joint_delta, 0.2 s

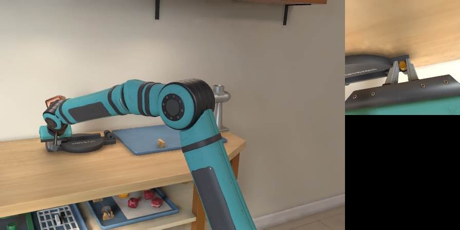R joints -11 22 86 -31 36 45, 994 111 37, 65 -18 -74, 26 96 0, 21. Camera -286 674 530, 70 -66 -26, -68 -73 4

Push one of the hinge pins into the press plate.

R500500499501501499526
